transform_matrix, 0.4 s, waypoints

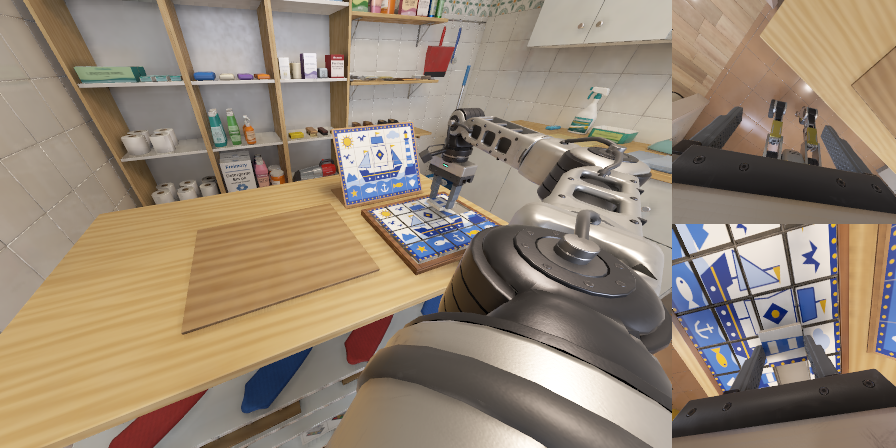R 208 -709 66, 0 1 -100, 87 -49 0, 54. L 376 145 246, 0 0 -100, 0 -100 0, 110. Base. Head -52 36. Camera 94 -69 388, 50 -64 -58, -78 -62 0
right matrix: 0.488 0.873 0.000 0.208 0.873 -0.488 0.008 -0.709 0.007 -0.004 -1.000 0.066; gripper: 0.054
left matrix: 1.000 0.001 0.001 0.376 0.001 -1.000 -0.001 0.145 0.001 0.001 -1.000 0.246; gripper: 0.110
base: 0.000 0.000 0.000
head: -0.902 0.621

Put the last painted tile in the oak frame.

right matrix: 0.492 0.870 0.003 0.172 0.870 -0.492 0.000 -0.773 0.001 0.003 -1.000 0.056; gripper: 0.045
left matrix: 1.000 0.001 0.001 0.377 0.001 -1.000 0.000 0.145 0.001 0.000 -1.000 0.246
head: -0.896 0.622
